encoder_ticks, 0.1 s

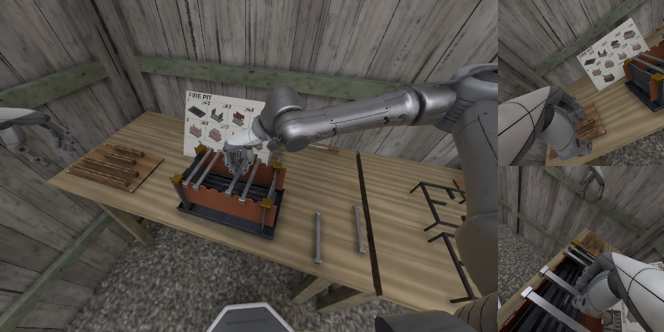R joints 85 55 -82 130 77 -44 29, 504 2 195, -8 2 -100, 33 94 -1, 7, tips 16 37 134, 24 60 135, 6 60 135, -11 59 131. L joints 67 116 -65 132 94 -45 24, 497 453 299, 0 0 -100, -97 26 0, 40, tips 14 -23 134, 25 -78 135, 7 -79 136, -11 -79 131. Torso joints 759. Base. Camera 135 -3 599, 69 -5 -72, -7 -100 0
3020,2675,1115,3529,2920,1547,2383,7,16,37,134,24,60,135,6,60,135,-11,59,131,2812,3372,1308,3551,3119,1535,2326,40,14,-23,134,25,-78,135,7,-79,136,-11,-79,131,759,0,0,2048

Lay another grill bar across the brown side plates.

3017,2675,1116,3518,2951,1557,2350,0,16,62,125,22,46,129,6,55,132,-11,55,130,2812,3372,1308,3551,3119,1535,2327,39,14,-23,134,25,-78,135,7,-79,136,-11,-78,131,759,0,0,2048
